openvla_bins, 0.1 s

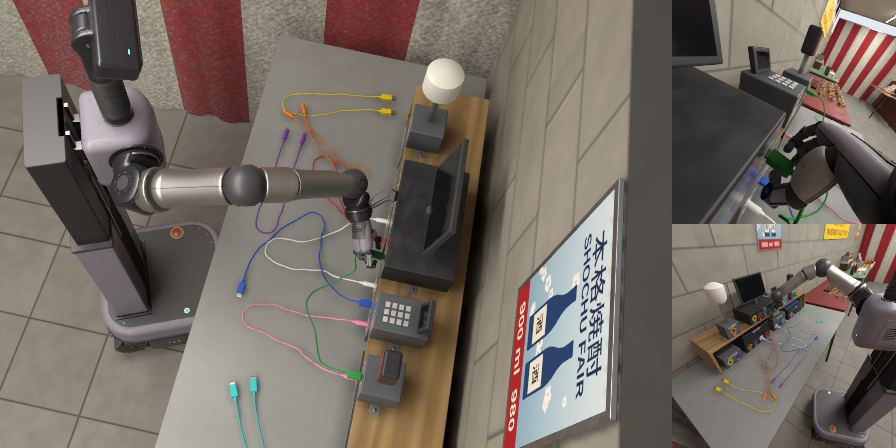R 101 78 1725, 41 51 76, -22 86 -46, 17, tips 14 19 90, 14 60 92, 5 37 61, -9 34 54. Base. Camera 1816, 7 -42 -91

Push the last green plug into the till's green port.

124 129 128 128 128 128 53 128 128 128 128 128 128 128 128 128 128 128 128 128 128 128
